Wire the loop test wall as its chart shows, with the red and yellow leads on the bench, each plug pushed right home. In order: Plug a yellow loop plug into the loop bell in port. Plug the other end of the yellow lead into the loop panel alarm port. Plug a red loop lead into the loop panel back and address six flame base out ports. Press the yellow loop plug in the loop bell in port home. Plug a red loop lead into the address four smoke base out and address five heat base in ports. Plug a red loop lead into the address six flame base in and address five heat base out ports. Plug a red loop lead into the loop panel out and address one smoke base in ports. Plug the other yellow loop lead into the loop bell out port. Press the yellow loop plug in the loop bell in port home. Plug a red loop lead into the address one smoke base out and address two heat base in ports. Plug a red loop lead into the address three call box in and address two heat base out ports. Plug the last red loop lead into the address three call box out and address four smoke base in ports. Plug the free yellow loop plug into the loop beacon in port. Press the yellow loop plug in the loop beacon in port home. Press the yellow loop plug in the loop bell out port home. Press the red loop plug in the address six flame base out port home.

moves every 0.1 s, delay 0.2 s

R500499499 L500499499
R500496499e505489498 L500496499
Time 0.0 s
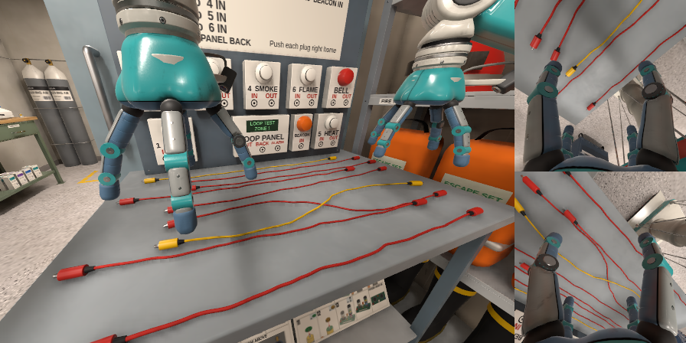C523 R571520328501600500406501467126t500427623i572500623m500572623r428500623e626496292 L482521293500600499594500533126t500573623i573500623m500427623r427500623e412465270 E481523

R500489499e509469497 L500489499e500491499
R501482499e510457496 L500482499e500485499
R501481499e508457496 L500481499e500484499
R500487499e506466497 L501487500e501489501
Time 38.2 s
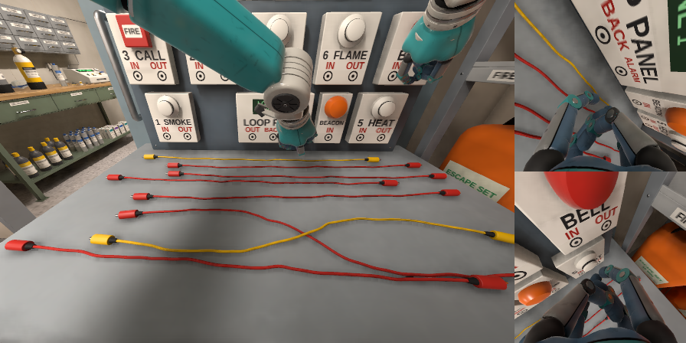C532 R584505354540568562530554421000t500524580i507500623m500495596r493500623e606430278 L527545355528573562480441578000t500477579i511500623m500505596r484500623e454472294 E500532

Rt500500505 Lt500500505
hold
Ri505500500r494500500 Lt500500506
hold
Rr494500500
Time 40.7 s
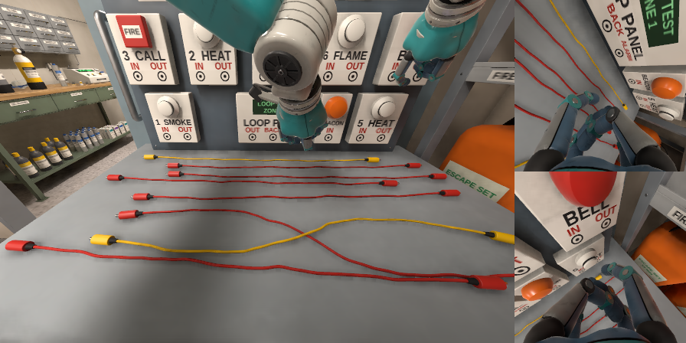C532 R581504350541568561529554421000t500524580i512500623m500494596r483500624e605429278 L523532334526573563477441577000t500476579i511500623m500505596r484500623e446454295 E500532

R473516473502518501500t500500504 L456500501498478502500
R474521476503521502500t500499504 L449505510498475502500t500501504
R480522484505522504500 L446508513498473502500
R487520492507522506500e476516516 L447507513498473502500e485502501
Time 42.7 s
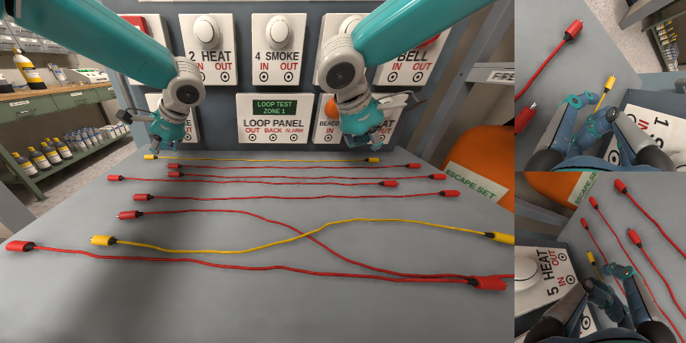C532 R568542348562576522422562505000t500524580i512500623m500494596r483500624e581463297 L432550358440576524421439498000t500476579i511500623m500506596r484500623e424473297 E500532

R508512514t500500504
R505508509t500499504 Lt500501504
R502502504
R500499501
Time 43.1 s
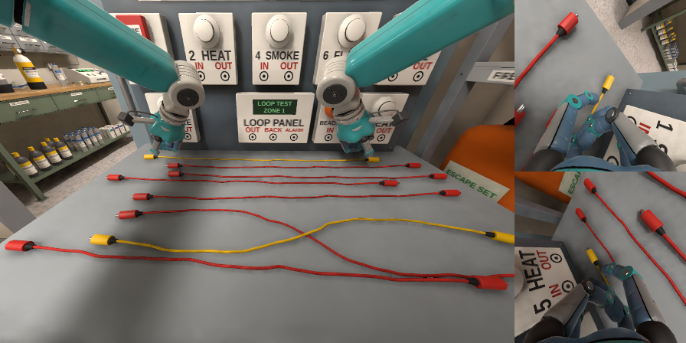C532 R572549355561576522421561508000t500524580i512500623m500495596r483500624e579469297 L432550359440576524421439497000t500476580i511500623m500505596r484500623e424472297 E500532

R500499499t500500505
Lt500500505
Rt500500506
Lt500500506
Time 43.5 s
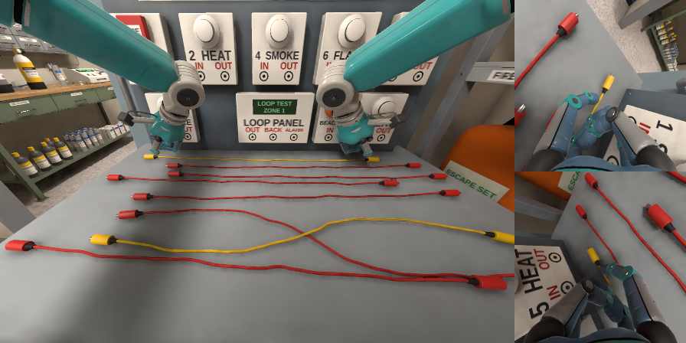C532 R572549356561576522421561508000t500523579i512500623m500494596r483500624e579470297 L432550359440576525421439497000t500477579i511500623m500506596r484500623e424472297 E500532

hold
hold
R505504503t500500504 L495504503501499500500
R510509507499500500500t500499504 L489509507502498500500t500501504
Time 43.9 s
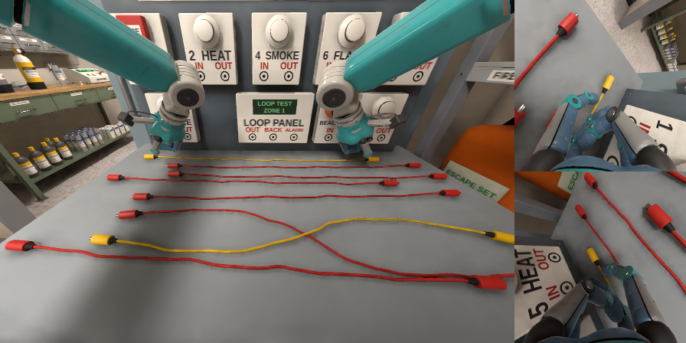C532 R572550356561576522421561508000t500524580i512500623m500495596r483500624e579470297 L432550359440576525421439497000t500476580i511500623m500505596r484500623e424472297 E500532

R514514508 L486514509502498500500
R514514508499500499500 L486514509502499500500
R511512505t500500505 L489512505t500500504
R507508503 L492507503501500500500t500500505
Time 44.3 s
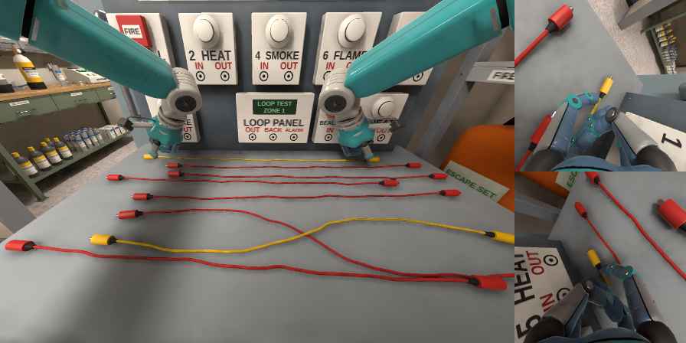C532 R577554359561576521421561507000t500523579i512500623m500495596r483500624e578476297 L427555362439576525421439494000t500477579i511500623m500505596r484500623e425478296 E500532

R504503501t500500506 L496502501
Lt500500506r498500500
Ri501500500 Li501500500r496500500
Li502500500r495500500
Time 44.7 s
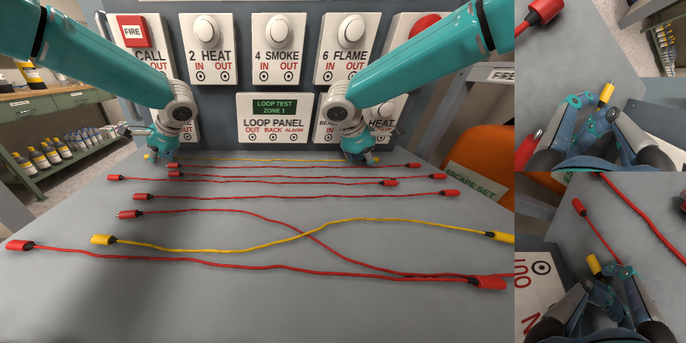C532 R579558361562576521422562507000t500524580i511500623m500494596r483500624e578478297 L425558364439575526421439493000t500476579i511500623m500505596r485500623e425480296 E500532

Rt500500504i502500500 Lr493500500
Rt500499504 Lt500501504i503500501r492500501
Li504500502r491500503
Li505500503r490500504
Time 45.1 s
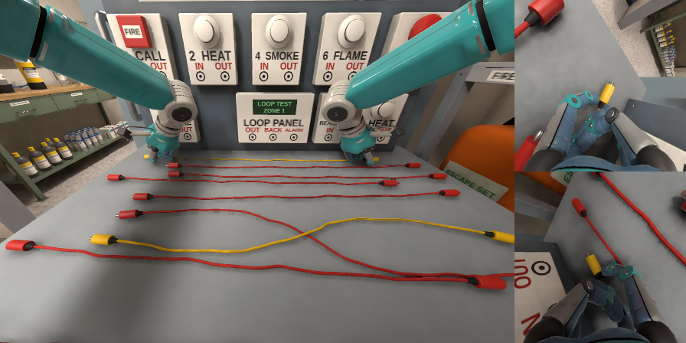C532 R579558361562576521422562507000t500524580i512500623m500495596r483500624e578478297 L425558363439575526421439493000t500476580i511500622m500505596r485500622e425480296 E500532

Rt500500505i500500501
Ri499500501 L500498500t500500505r492500503
Rt500500506 L500499498500500500500i506500503r495500501
Lt500500506r499500500
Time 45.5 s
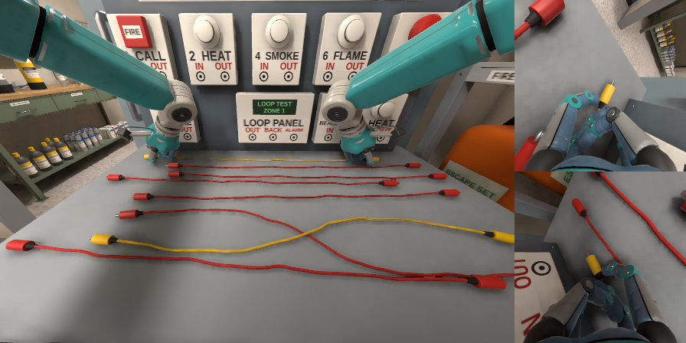C532 R579558361562576521422562507000t500524579i512500623m500494596r483500624e578478297 L425558363439575526421439494000t500477579i511500623m500506596r480500625e424480296 E500532

L500499498i507500503r505500497
Ri501500500 Lr506500497
Rt500500504i502500500 Li508500503
Rt500499504i503500500 Lt500501504i506500502r507500500
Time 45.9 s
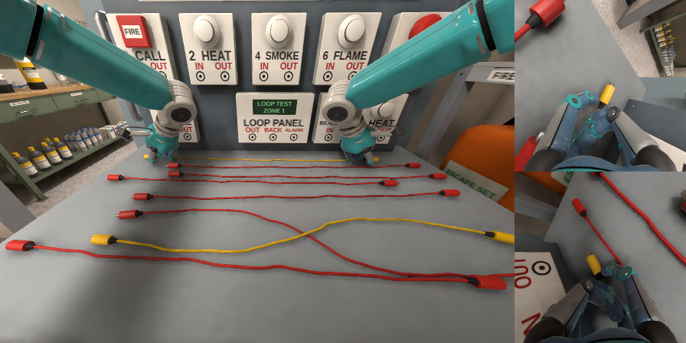C532 R579558361562576521422562507000t500524580i511500623m500495596r483500624e578478297 L424558363439575526421438493000t500476580i512500623m500505596r481500624e424480296 E500532

Ri503500500 Li494500500r506500500
Ri504500500 Lr506500500
Rt500500505i503500501 Li494500500r506500500
Lt500500505i493500499r506500500
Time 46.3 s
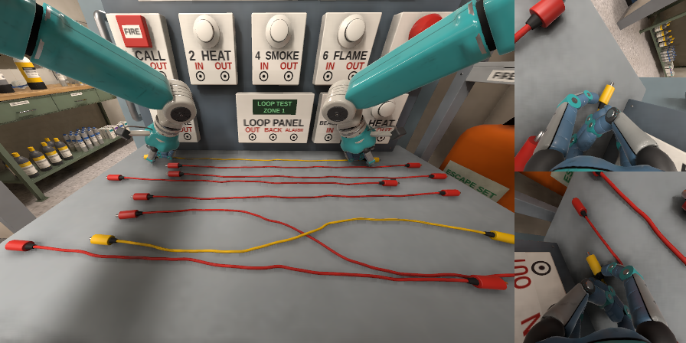C532 R579558361562576521422562507000t500523579i512500623m500495596r483500624e578478297 L424558363439575526421438493000t500477579i510500624m500505596r487500623e424480296 E500532

Rt500500506i501500502 Li493500498r506500500
Ri498500501 Li493500497r506500499
Ri497500501 Li495500496r508500498
Ri497500501 Li500500498r510500496
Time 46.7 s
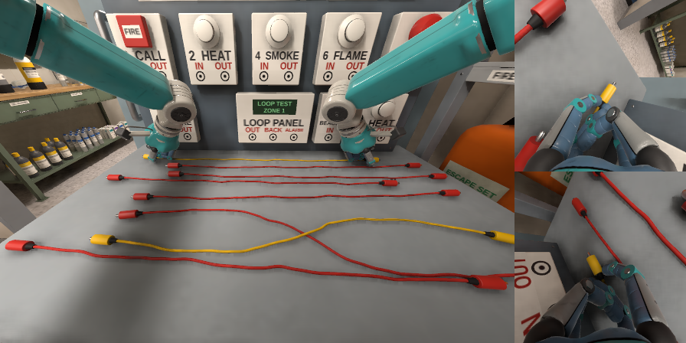C532 R579558361562576521422562507000t500524580i512500623m500494596r483500624e578478297 L425558363439575526421439493000t500476579i505500624m500506596r489500625e424480296 E500532

Rt500500504 Lt500500506i503500500r511500496
Rt500499504i501500500 Lt500500504i503500499
Ri503500499
Ri506500500
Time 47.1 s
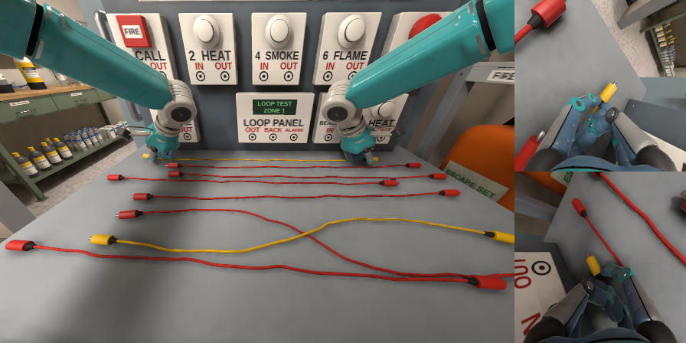C532 R579558361562576521422562507000t500524580i509500624m500495596r483500624e578478297 L425558363439575526421439493000t500476580i509500624m500505596r493500625e424480296 E500532

Rt500500505i506500500 Li495500499r507500497
Ri503500501r507500500 Lt500500505i494500500
Rt500500506i494500500
Li493500499
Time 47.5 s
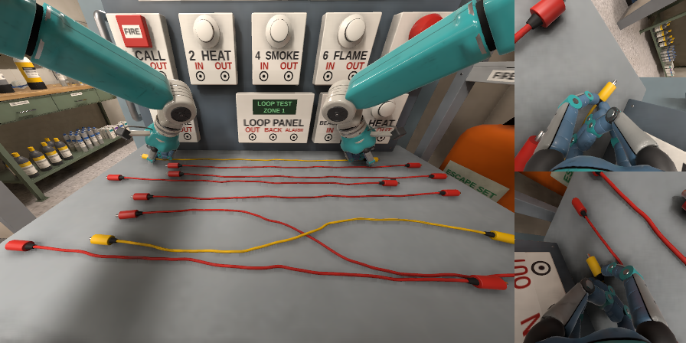C532 R579558361562576521422562507000t500524579i512500623m500494596r483500624e578478297 L425558363439575526421438494000t500476579i511500624m500505596r494500624e424480296 E500532

Rr506500499 Li491500496
Ri494500499r507500499 Li489500495
Rt500500504i494500499r507500499 Li489500494
Rt500499504i493500499r507500499 Li490500494
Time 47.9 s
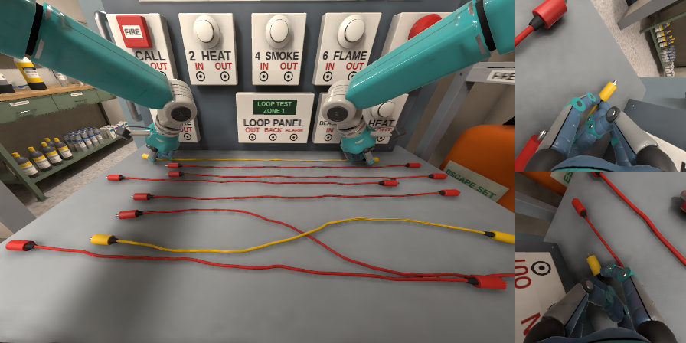C532 R579558361562576521422562507000t500524580i509500624m500495596r488500625e578478297 L425558363439575526421438494000t500476579i509500625m500505596r493500625e424480296 E500532

Ri493500498r510500497 Lt500501504i492500495
Ri493500496r512500494
Rt500500505i495500497 Li493500495
Lt500500505
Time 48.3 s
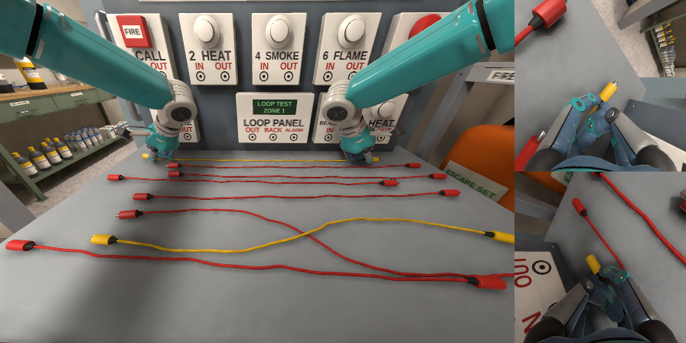C532 R579558361562576521422562507000t500523579i507500625m500495596r491500626e578478297 L425558363439575526421439494000t500476579i508500624m500505596r493500625e424480296 E500532

Li492500495
hold
R501499499
R501496497 L500496497
R500492495 L500492495
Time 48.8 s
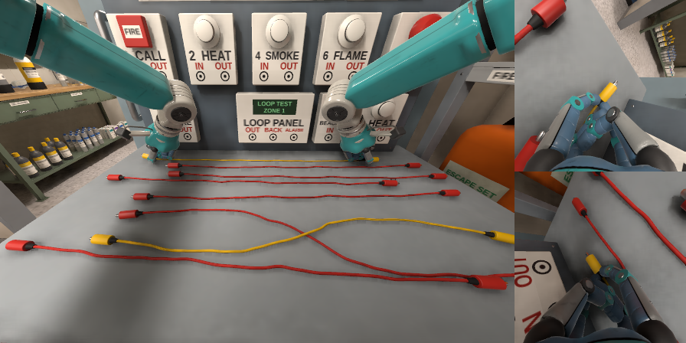C532 R579558361562576521422562507000t500524579i508500625m500494596r492500625e578478297 L425558363439575526421439494000t500476579i509500624m500506596r493500625e424480296 E500532

R499484491 L501484491
R497478487 L502478487
R497478486 L503478486e490478500
R497483489 L503482489e494480499
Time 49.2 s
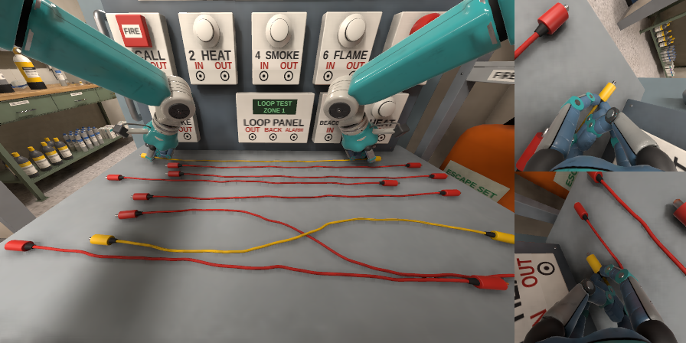C532 R579553358562576521422562507000t500524580i509500625m500495596r493500624e582472297 L425554360439575526421439494000t500476580i509500624m500505596r493500625e420474296 E500532

R498490494 L501489494e497490500
R499495497e499494500 L500496497
hold
hold
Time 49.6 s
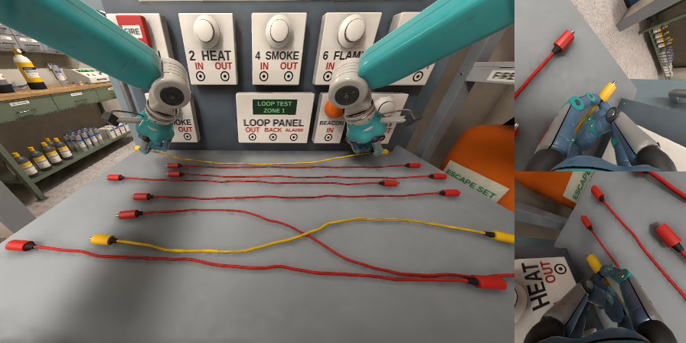C532 R578548354562576521422562507000t500524579i509500625m500495596r493500624e583467297 L426548357439575526421439494000t500476579i509500624m500505596r493500625e418468296 E500532

hold
hold
hold
R500496496499497499500 L507496495500503500500
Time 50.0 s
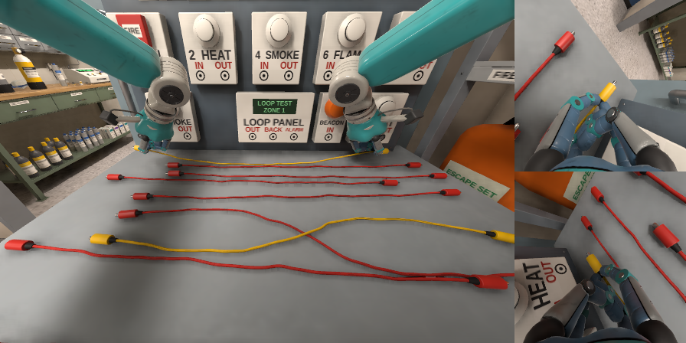C532 R578547354562576521422562507000t500524580i509500625m500495596r493500624e583466297 L426548356439575526421439494000t500476580i509500624m500505596r493500625e418468296 E500532

R501492492497493497500 L517492490501508500500
R502487486494488494500 L529487484501514499500
R502483481492484491500 L540484479501519499500
R501479477490480489500 L549481475501523499500
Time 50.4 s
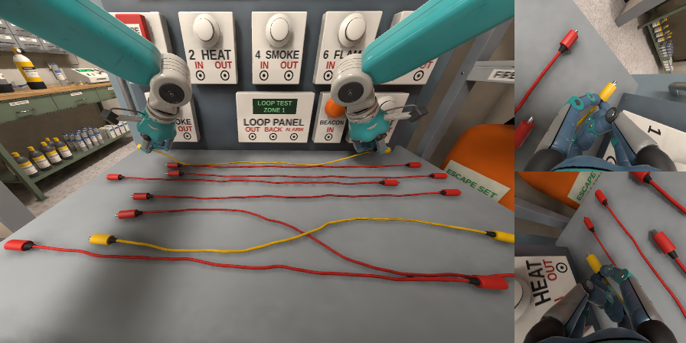C532 R578545351563574523425565496000t500524580i509500625m500495596r493500624e585463296 L433545353443575533421439502000t500476580i509500624m500505596r493500625e417464296 E500532

R502477475489479488500 L553479472501525498500e509476499
R503476474488478488500 L555478471501526498500
R503476474488478488500 L556479472501526498500
R503476476488477488500 L556482476501526498500
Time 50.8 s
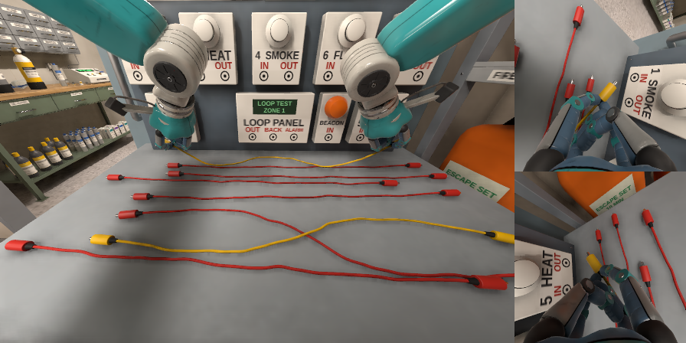C532 R579536342566567533443574464000t500524579i509500625m500495596r493500624e589452294 L455538343460576552425440529000t500476579i509500624m500505596r493500625e420455295 E500532

R503476479488477488500 L557486481502526499500
R503475487489478487500e503474490 L558494490502525499500e525497501
R503474496489478487500e502474489 L559502499501525498500e528504502
R504473506488478488500e510480488 L559508507501524498500
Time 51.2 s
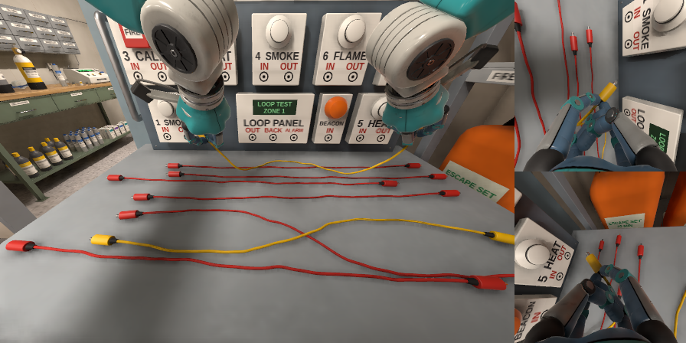C532 R580526334564562545474573437000t500524580i509500625m500495596r493500624e592441290 L480533335484575564440441554000t500476580i509500624m500505596r493500625e429451295 E500532

R504472512488478488500e518485487 L560512511501524499500i501500501
R505471514488478488500 L561513513501524499500i501500501
R505472515489478488500e516487486 L559513515501523498500
R503475518490480489500e516493489 L550513518501520498500t500500506
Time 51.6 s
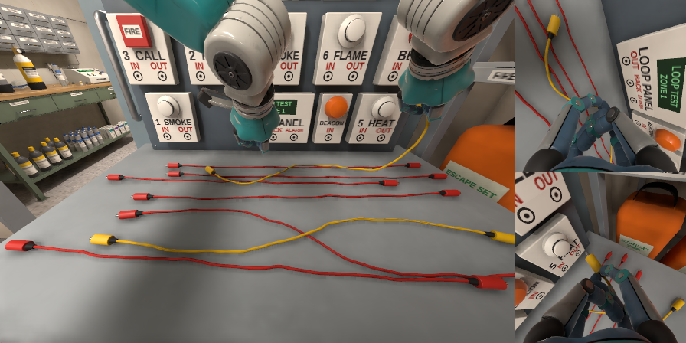C532 R582513339558559556515560422000t500524579i509500625m500495596r493500624e597433284 L510538341512574566465441573000t500476579i508500623m500505596r497500624e442457296 E500532

R503480522492484491500e511496492 L541513521501516499500
R503485524495489494500e503497497 L528511524501511499500
R502491523497494497500 L515508523501506499500t500501504
R500495518 L505504519
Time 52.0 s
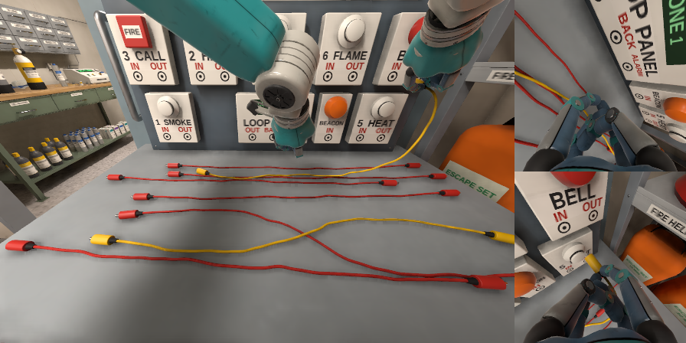C532 R583506347552559562536550421000t500524580i509500625m500495596r493500624e601431281 L525544348526574562479441578000t500476580i508500624m500505596r498500623e452466294 E500532

R500498512499499500500 L501503512
R500498505 L499500506
L499499501t500500505
R500498499501500500500
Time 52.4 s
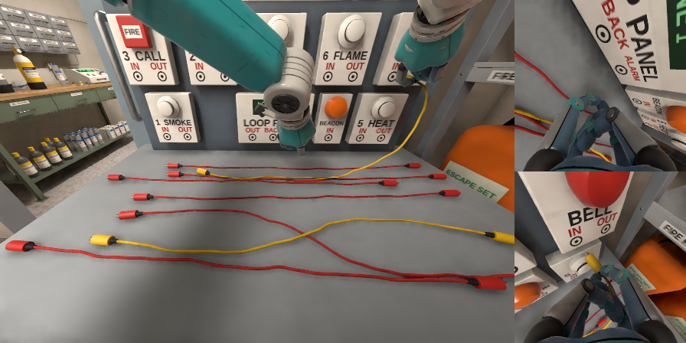C532 R583506354551560562539548421000t500524580i509500625m500495596r493500624e600431282 L527545354528573562480441578000t500477579i508500624m500505596r498500623e455470293 E500532

hold
hold
hold
R499498504499501500500
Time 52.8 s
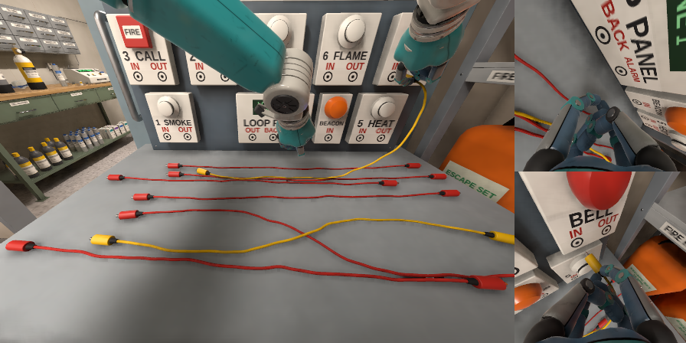C532 R583506354551559562539549422000t500524579i509500625m500495596r493500624e600432282 L527546355528573562480441578000t500476579i508500624m500505596r498500623e455470294 E500532

R498497509498503500500
R496497512498503500500 Lt500501504
R497497513499503500500
R498497511
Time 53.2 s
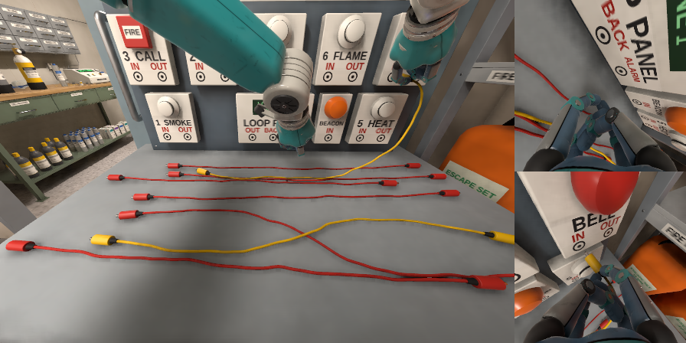C532 R583505357553561559536547419000t500524580i509500625m500495596r493500624e598433283 L527546355528573562480441578000t500476580i508500624m500505596r498500623e455470294 E500532

R499498507 Lt500500505
R500498503
Lt500500506
hold
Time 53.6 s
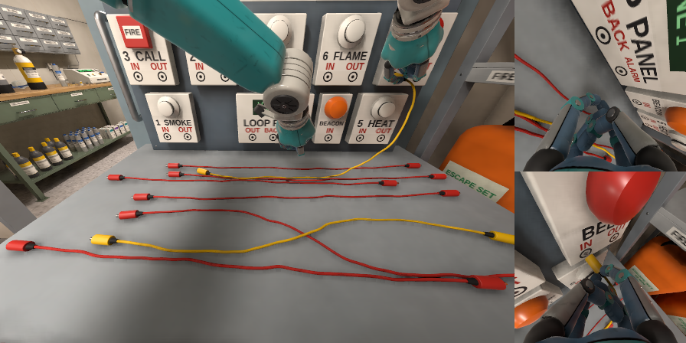C532 R582505360554561558535546418000t500524579i509500625m500495596r493500624e596434285 L527545355528573563480441578000t500476579i508500624m500506596r498500623e455471294 E500532

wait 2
Lt500501504
R500498501
R500498498
R500499496
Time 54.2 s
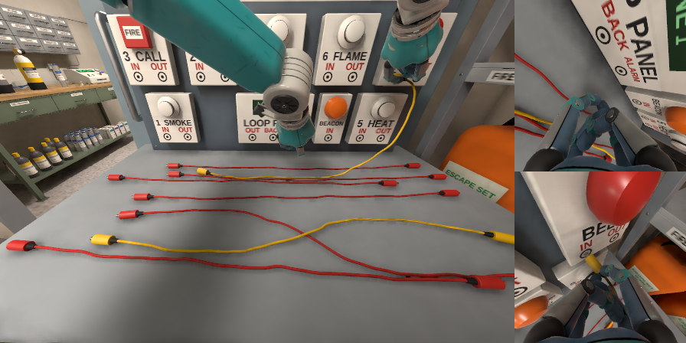C532 R582505360554561558535546418000t500524580i509500625m500495596r493500624e596434285 L527545355528573563480441578000t500476579i508500624m500505596r498500623e455471294 E500532

R501500496 Lt500500505
R501500496
R501500499 Lt500500506
R500500502
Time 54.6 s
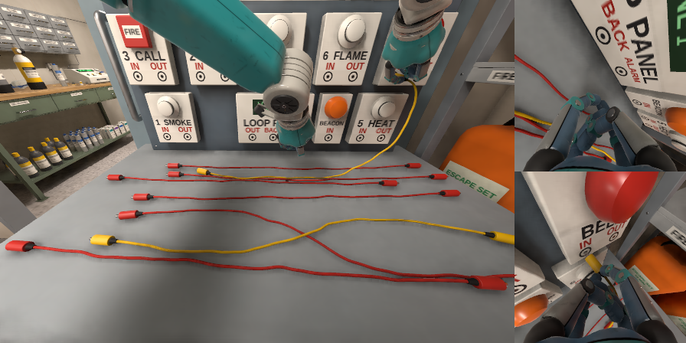C532 R582506359554561558535547419000t500524579i509500625m500495596r493500624e596434285 L527546355528573562480441578000t500476579i508500624m500506596r498500623e455470294 E500532

R500499504
R500499503
Lt500501504
hold
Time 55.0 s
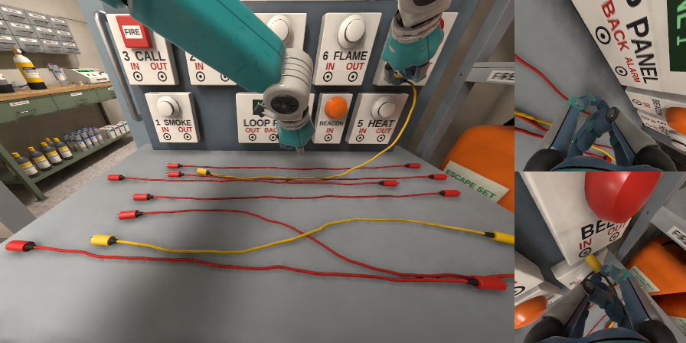C532 R583506360554561558535547419000t500524580i509500625m500495596r493500624e596434285 L527546355528573562480441578000t500476580i508500624m500505596r498500623e455470294 E500532

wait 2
Lt500500505
hold
Lt500500506
hold
R500498501
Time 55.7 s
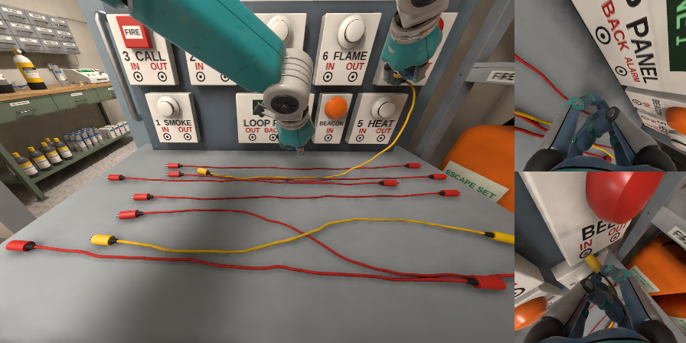C532 R583506361554561558535547419000t500524579i509500625m500495596r493500624e596435285 L527546355528573563480441578000t500476580i508500624m500506596r498500623e455471294 E500532

hold
R499498502 Lt500501504
hold
hold
hold
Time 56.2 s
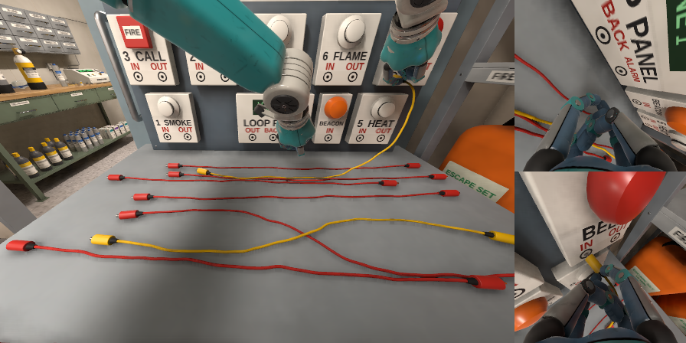C532 R582506361554561558535546419000t500524580i509500625m500495596r493500624e596435286 L527545355528573563480441578000t500477579i508500624m500505596r498500623e455471294 E500532

Lt500500505
hold
Lt500500506
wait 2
R499496502
R499495503 Lt500501504
R498494505
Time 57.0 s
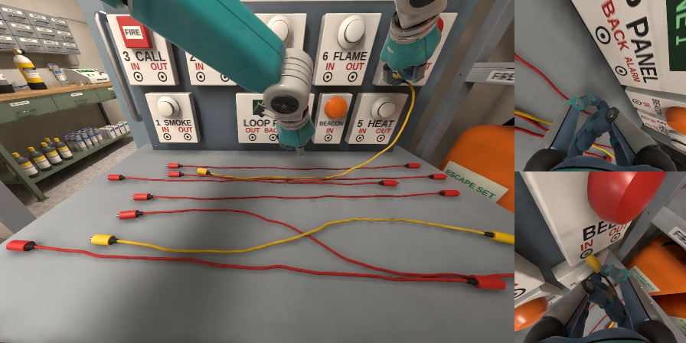C532 R582506361554561558535546419000t500524580i509500625m500495596r493500624e596435286 L527545355528573563480441578000t500476580i508500624m500505596r498500623e455471294 E500532

R499495507
R499496509
R500498510i497500498r500500499 Lt500500505
R501499508i498500497r497500499
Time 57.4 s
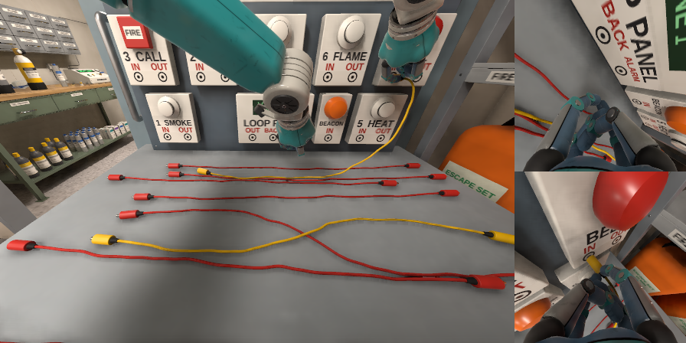C532 R582505363554561558535546419000t500524579i509500625m500495596r494500624e595435286 L527545355528573563480441578000t500477579i508500624m500506596r498500623e455471294 E500532

Rr496500500 Lt500500506
R500498503i496500496r498500499
R500499500t500500506i493500497
R500500497t500500504i491500497r504500499
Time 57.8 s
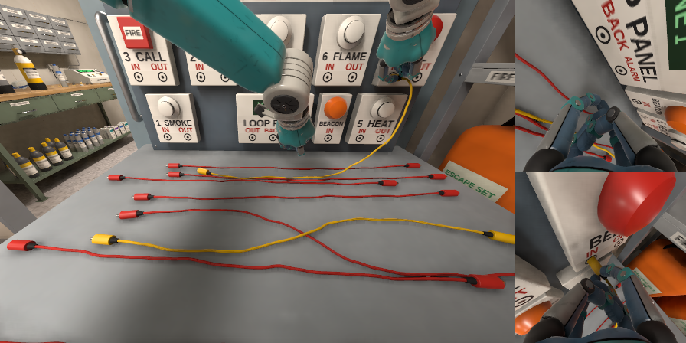C532 R582504364554561558535547419000t500524579i509500623m500495596r490500623e594435286 L527545355528573563480441578000t500476580i508500624m500506596r498500623e455471294 E500532

R500499497 Lt500501504
hold
hold
Rt500500505i506500500r494500500
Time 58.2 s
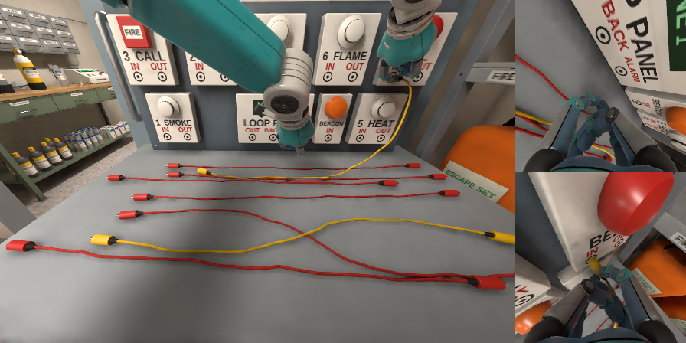C532 R582504363554561558535547419000t500524579i507500623m500495596r491500624e595435286 L527546355528573563480441578000t500477579i508500624m500505596r498500623e455471294 E500532

Lt500500505
Ri506500500r494500500
Ri506500499r494500500 Lt500500506
Ri506500500r497500500
R500498499i504500501
